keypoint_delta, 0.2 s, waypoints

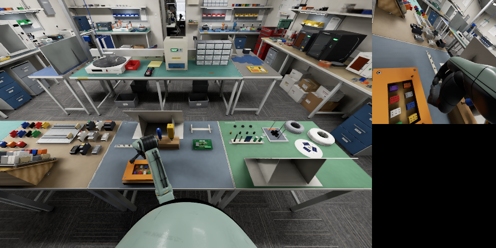R -279 703 424, -1 100 1, -71 -2 70, 0, tips 22 41 129, 25 67 131, 8 53 78, -14 51 69. Base. Head 0 45. Camera 811, 0 71 71, 100 0 0

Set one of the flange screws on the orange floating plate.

R533501461502500496502501496t501504498i500497498m500500501r500500500 B500500500 E500500
